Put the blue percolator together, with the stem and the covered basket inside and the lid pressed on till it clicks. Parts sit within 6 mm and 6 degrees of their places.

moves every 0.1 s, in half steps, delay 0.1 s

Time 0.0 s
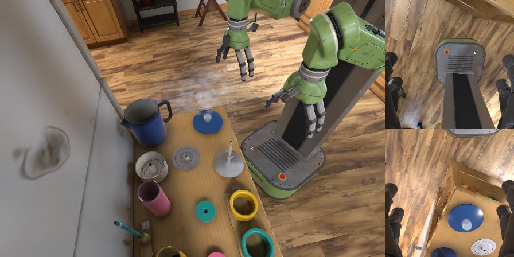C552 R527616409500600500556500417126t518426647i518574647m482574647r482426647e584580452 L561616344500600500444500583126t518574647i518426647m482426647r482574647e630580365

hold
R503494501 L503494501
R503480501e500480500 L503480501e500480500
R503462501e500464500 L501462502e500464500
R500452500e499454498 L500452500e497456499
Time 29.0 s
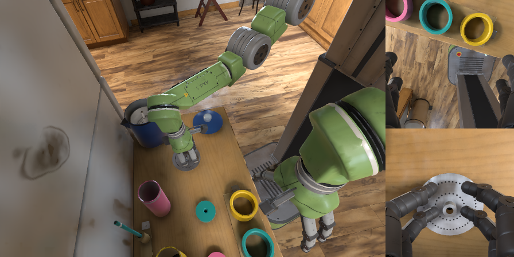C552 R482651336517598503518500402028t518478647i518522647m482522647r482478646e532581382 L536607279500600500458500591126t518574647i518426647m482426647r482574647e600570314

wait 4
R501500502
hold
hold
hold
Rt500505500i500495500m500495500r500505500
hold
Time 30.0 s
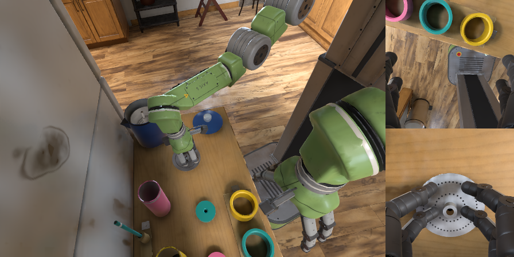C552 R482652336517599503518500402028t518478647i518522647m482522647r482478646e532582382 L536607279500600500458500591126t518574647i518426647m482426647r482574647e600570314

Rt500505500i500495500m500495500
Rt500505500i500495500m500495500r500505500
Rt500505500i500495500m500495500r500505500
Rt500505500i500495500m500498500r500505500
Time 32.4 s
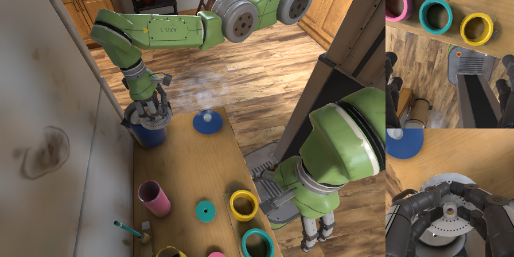C552 R459610353517598495476499403000t518494646i518507646m482516646r482484646e520561386 L536607279500600500458500591126t518574647i518426647m482426647r482574647e600570314

R437506549501514502500
R458508532501514502500
R477508521501510502500
hold
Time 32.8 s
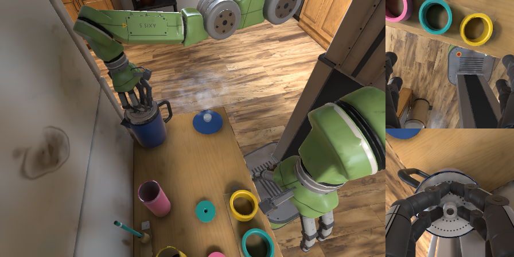C552 R447612361517598494467500406000t518494646i518507646m482516646r482484646e510560389 L536607279500600500458500591126t518574647i518426647m482426647r482574647e600570314

hold
hold
hold
hold
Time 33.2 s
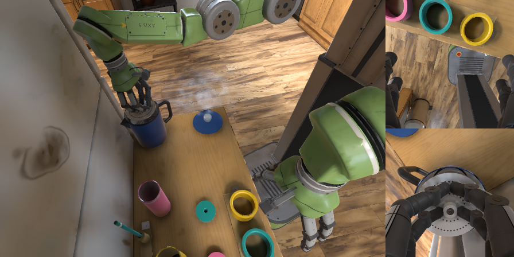C552 R447612362516598494466500406000t518494646i518507646m482516646r482484646e509560390 L536607279500600500458500591126t518574647i518426647m482426647r482574647e600570314

hold
R502498499
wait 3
R503508501
R503516501
R503522501
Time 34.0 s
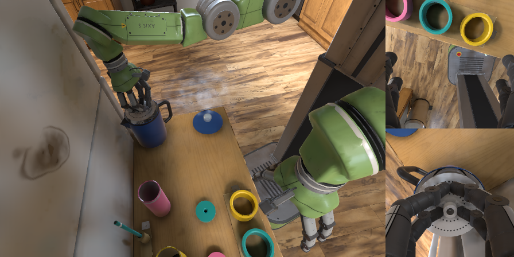C552 R447613362516598494466500406000t518494646i518507646m482516646r482484646e509560389 L536607279500600500458500591126t518574647i518426647m482426647r482574647e600570314

R501520502
R503522501
R503522501
R503524501
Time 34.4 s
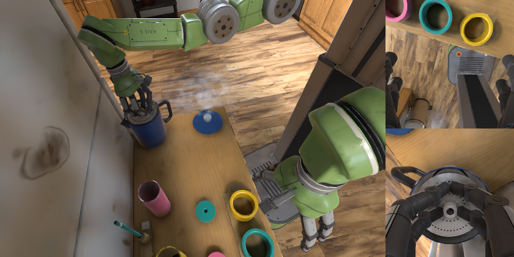C552 R447618362517598494466500406000t518494646i518507646m482516646r482484646e509563390 L536607279500600500458500591126t518574647i518426647m482426647r482574647e600570314

R503522501
hold
hold
hold
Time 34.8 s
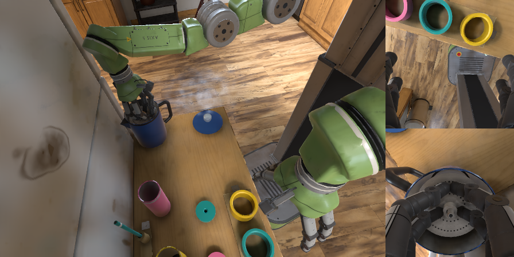C552 R447622362517598494466500406000t518494646i518507646m482516646r482484646e510566390 L536607279500600500458500591126t518574647i518426647m482426647r482574647e600570314

hold
hold
R502500499t500498500i500501499m500498499r500502499
Rt500491500i500508500m500502499r500498500
Rt500486500i500513500m500504500r500496500
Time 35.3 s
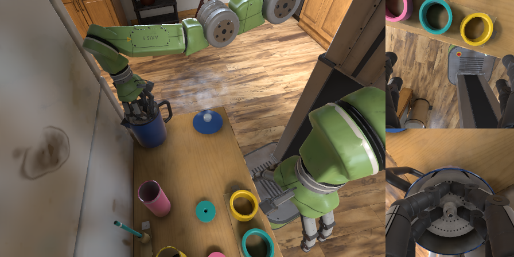C552 R447622362516598494466500406000t518493646i518508646m482516646r482484646e510566390 L536607279500600500458500591126t518574647i518426647m482426647r482574647e600570314

Ri500512501m500504500r500496500
Rt500493501m500503501r500496501
Rr500498501
hold
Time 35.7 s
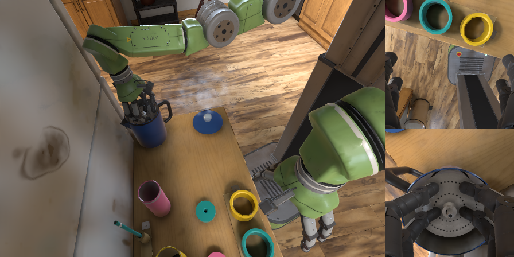C552 R447622362516598494466500406025t518479647i518520646m482521647r482480647e510566390 L536607279500600500458500591126t518574647i518426647m482426647r482574647e600570314

R503496501
R503480501r500499500
R505460502
R516444505501502502500
R536442509501504502500
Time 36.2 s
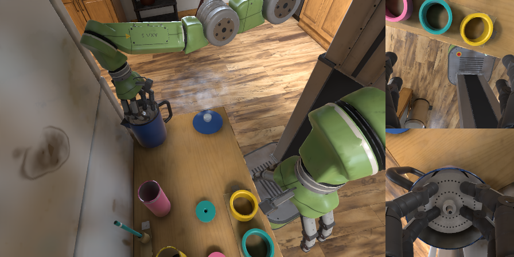C552 R447618362516598494466500406026t518479647i518521646m482521647r482479647e510564390 L536607279500600500458500591126t518574647i518426647m482426647r482574647e600570314

R564456517502506504500
R589478522502508504500
R605494526504510504500
R607500527504510504500
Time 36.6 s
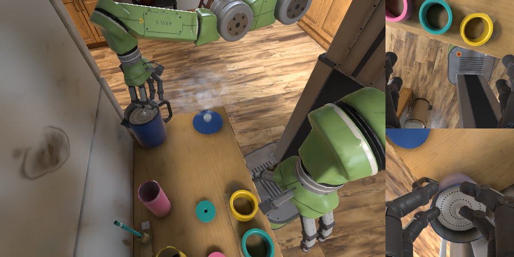C552 R458610365513599494462499407026t518479647i518521646m482521647r482479647e522564393 L536607279500600500458500591126t518574647i518426647m482426647r482574647e600570314

R607506527504510504500
R607512527504512503500
R604526524504512504500
R599542524504512504500
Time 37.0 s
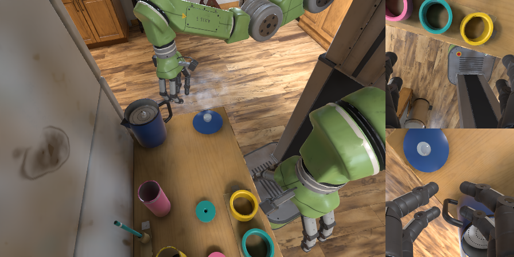C552 R479611370508600495455499410026t518479647i518521646m482521647r482479647e543570399 L536607279500600500458500591126t518574647i518426647m482426647r482574647e600570314

R584562521504514504500
R569578517504514504500
R546584511504512504500
R526578507504510504500
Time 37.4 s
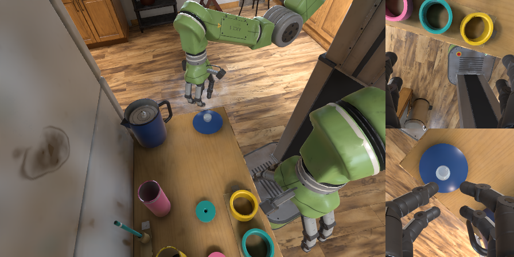C552 R496622374503600498447500415026t518479647i518521646m482521647r482479647e561581406 L536607279500600500458500591126t518574647i518426647m482426647r482574647e599570314

R511560504502506504500
R505540502501504502500
R504520500501502502500
hold
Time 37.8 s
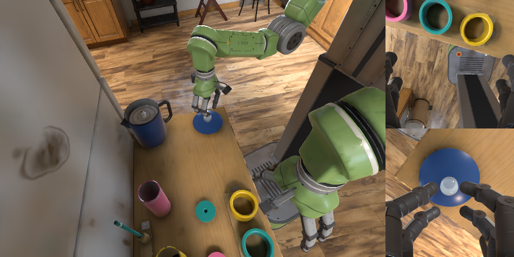C552 R499635375500600500443500418026t518479647i518521646m482521647r482479647e566589409 L536607279500600500458500591126t518574647i518426647m482426647r482574647e599570314

hold
hold
R501514502
R499532503
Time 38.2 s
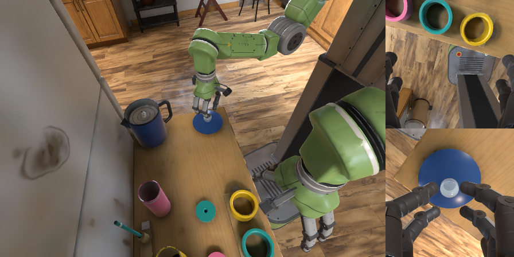C552 R499636375500600500443500418026t518479647i518521646m482521647r482479647e567589409 L536607279500600500458500591126t518574647i518426647m482426647r482574647e599570314

R499546503
R501548502
R501540502
R503530501
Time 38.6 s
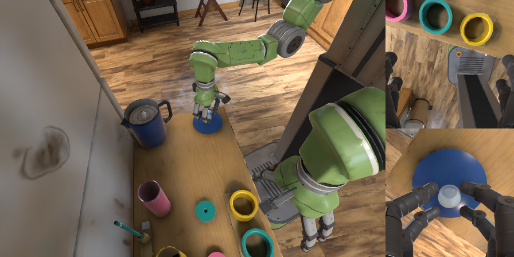C552 R499645375500600500443500418026t518479647i518521646m482521647r482479647e567592409 L536607279500600500458500591126t518574647i518426647m482426647r482574647e599570314

R503514501
R503504501
hold
hold
Rt500506500i500496500m500494500r500505500
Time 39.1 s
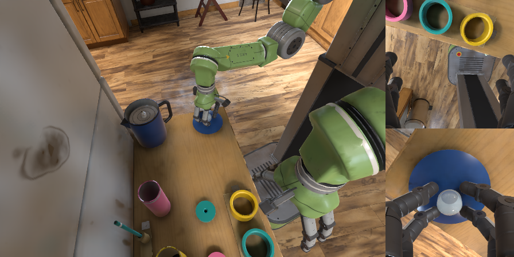C552 R499648375500600500443500418026t518479647i518521646m482521647r482479647e568594409 L536607279500600500458500591126t518574647i518426647m482426647r482574647e599570314

hold
Rt500506500i500495500m500494500r500505500
Rt500506500i500495500m500494500r500505500
Rt500506500i500495500m500494500r500505500
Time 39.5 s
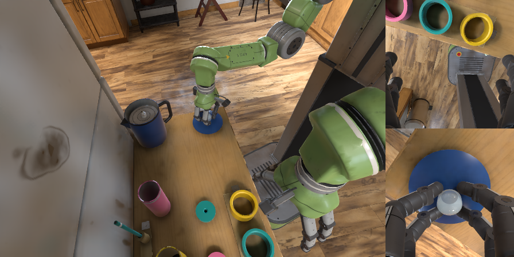C552 R499648375500600500443500418015t518485647i518516646m482515647r482483647e568594409 L536607279500600500458500591126t518574647i518426647m482426647r482574647e599570314

Rt500501500i500495500m500494500r500505500
Rt500500499i500495500m500499499r500506500
Rt500505498i500497499m500495498r500503499
Rt500509497i500494497m500490496r500508496
Rt500511496i500490495m500486494r500511494
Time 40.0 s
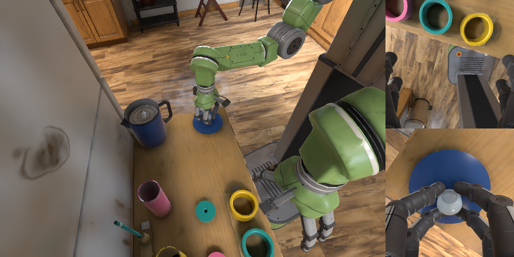C552 R499648375500600500443500418008t519488647i518512647m482512647r482487647e568594409 L536607279500600500458500591126t518574647i518426647m482426647r482574647e599570314

R501488502i500489495r500511495
R501466502
R502438499i500489495
R500414500
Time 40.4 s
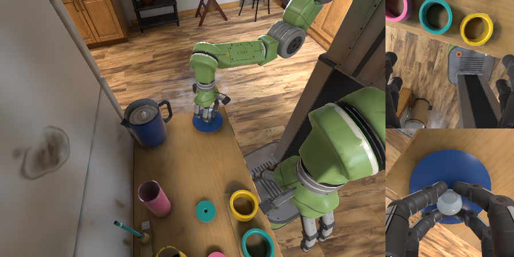C552 R499644375500600500443500418005t519490646i518512646m482510646r482489646e568593409 L536607279500600500458500591126t518574647i518426647m482426647r482574647e599570314

R495396498t499509496i500488495m500488495r500511496
R487388493
R474390484
R456396475
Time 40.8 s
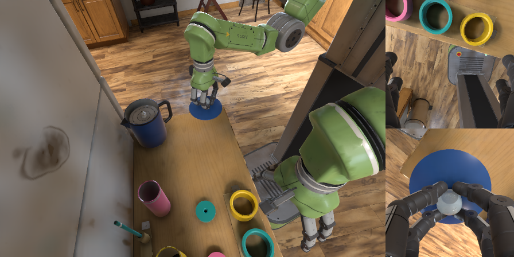C552 R497623374499600500443500418005t519490646i518511646m482510646r482490646e564586407 L536607279500600500458500591126t518574647i518426647m482426647r482574647e599570314

R438414466
R421436454
R409462447
R402482446
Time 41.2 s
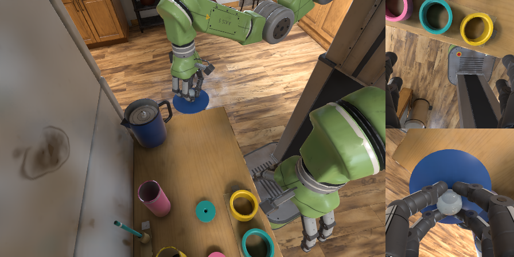C552 R483608366500600500443500418005t519490646i518511646m482510646r482490646e550573400 L536607279500600500458500591126t518574647i518426647m482426647r482574647e599570314

R403494448
R411500451
R428502460
R450504471
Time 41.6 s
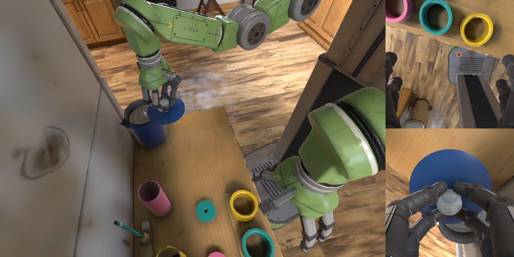C552 R464607355501600501443501418005t519490646i518511646m482510646r482490646e530570390 L536607279500600500458500591126t518574647i518426647m482426647r482574647e600570314

R470504484
hold
hold
hold
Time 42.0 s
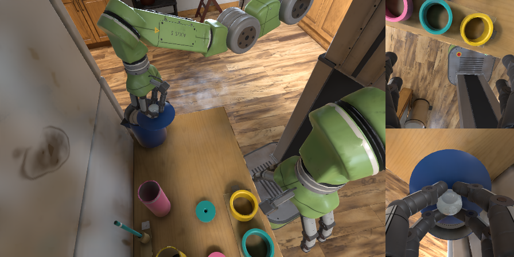C552 R458607352500600500443500418005t519490646i518511646m482510646r482490646e523570386 L536607279500600500458500591126t518574647i518426647m482426647r482574647e600570314

R503500501498500501500
hold
Re507456505
R501498502t498509496i501488494m501489495r501510495
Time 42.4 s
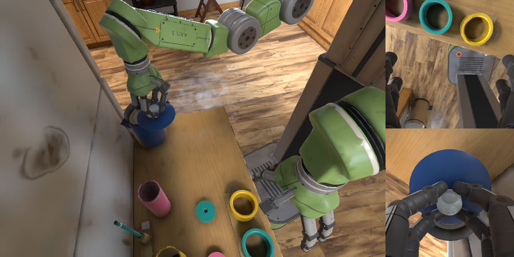C552 R458607352500600500443499418005t519490646i518511646m482510646r482490646e523570386 L536607279500600500458500591126t518574647i518426647m482426647r482574647e600570314

Ri501488494m501489495r501510495
R493498508499500498500i501488495m501489496r501510496
R475500521496500493500i501488495m501489495r501510496
R456502533492500488500t499509496i500489496m500487495r500511496e457470512 Le497502499
R443504542489500487500
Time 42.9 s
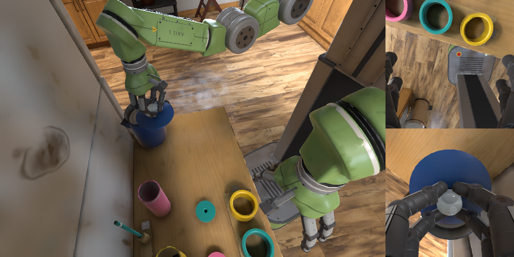C552 R456608354502600499443500418004t519490646i518511645m482510646r482490646e521569387 L536607279500600500458500591126t518574647i518426647m482426647r482574647e600570314

R443506542490500489500
R453510537495500494500
R469506527
R482504518502500504500
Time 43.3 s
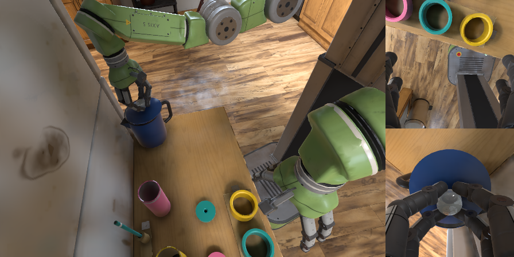C552 R445609362510599493443500418004t519490646i518511646m482509646r482490646e510564390 L536607279500600500458500591126t518574647i518426647m482426647r482574647e600571314

R491502509503500505500
R497502504504500507500
R503504501506500508500
R504506500508500512500
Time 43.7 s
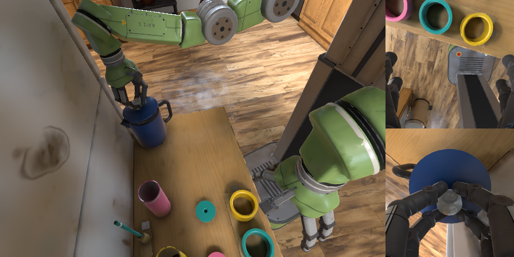C552 R442611364508600494443500418004t519491646i518511646m482509646r482490646e509564390 L536607279500600500458500591126t518574647i518426647m482426647r482574647e600571314

R504506498508500512500
R506506499506500508500
R504504500503500505500
hold
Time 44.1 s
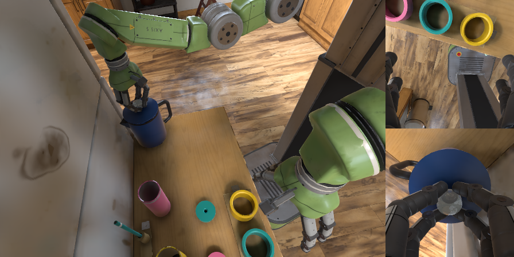C552 R442612364501600499443500418004t519491646i518511646m482509646r482490646e512568389 L536607279500600500458500591126t518574647i518426647m482426647r482574647e600571314

hold
hold
R503510501
R503520501
R504532503
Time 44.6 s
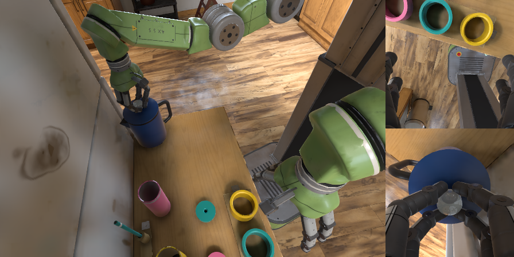C552 R442612363499600499443499418004t519491646i518511646m482509646r482490646e513568389 L536607279500600500458500591126t518574647i518426647m482426647r482574647e600571314

R502542504
R502550504
R502558504
R502560504
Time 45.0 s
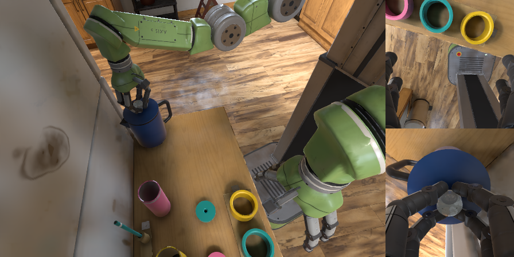C552 R442613363498600499443498418003t519491645i518511645m482509646r482491645e513569389 L537607279500600500458500591126t518574647i518426647m482426647r482574647e599571314

R502556504
R502542504
R502524504
R502508504
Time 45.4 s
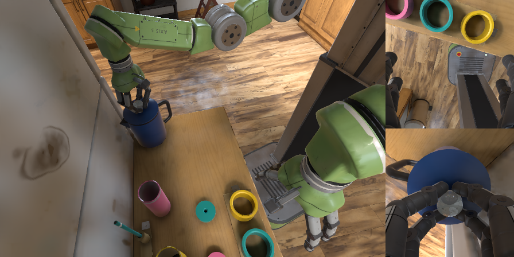C552 R442613363498600499443498418003t519491645i518511645m482509646r482491645e512569389 L537607279500600500458500591126t518574647i518426647m482426647r482574647e599571314

R502494504
R502490504
R502488504
hold
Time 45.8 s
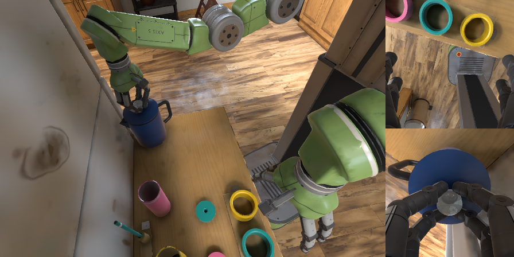C552 R442613363500600500443500418004t520491646i518511646m482509646r482490646e513569389 L535607279500600500458500591126t518574647i518426647m482426647r482574647e599571314

hold
hold
hold
R504496498
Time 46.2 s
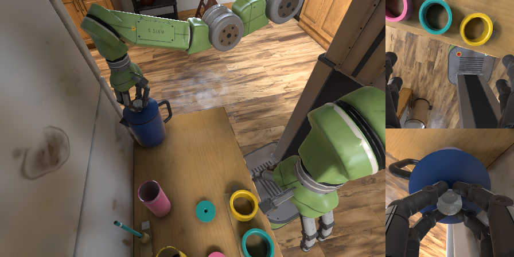C552 R442612364500600500443500418004t520491646i518511646m482509646r482490646e513568389 L536607279500600500458500591126t518574647i518426647m482426647r482574647e600571314

R504500498t499499499i500498498m500498498r500501498
Rt499482501i500516501m500517501r500483501
Rt499471501i500528501m500530501r500471501
Rt499471500i500529500m500532500r500469500
